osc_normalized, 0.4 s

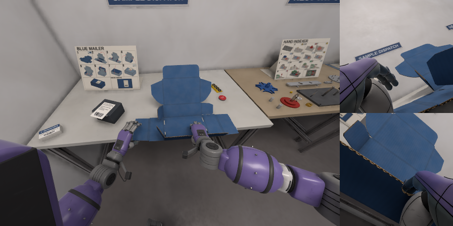R 471 -35 861, 35 7 -93, 91 20 35, 71, tips 14 4 124, 21 89 126, 4 90 125, -12 90 121. L 408 237 897, 82 -15 -55, -56 -3 -83, 71, tips 15 -3 124, 21 -89 125, 4 -90 125, -13 -90 122. Base. Head 12 47. Camera 130 16 1381, 67 14 -73, 21 -98 0

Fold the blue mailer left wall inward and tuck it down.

[0.000, 0.000, 0.000, 0.000, 0.000, 0.000, -0.16, 0.007, -0.001, 0.000, 0.000, 0.000, 0.000, -0.006, -0.002, -0.001, 0.000, 0.000, 0.000, 0.037, -0.041, 0.249, -0.251, -0.018, -0.167, -1.00, 0.000, 0.135, -0.025, 0.000, -0.087, -0.007, 0.000, -0.103, -0.005, 0.000, -0.103, 0.001, 0.000, 0.000, 0.000, 0.000, 0.000]
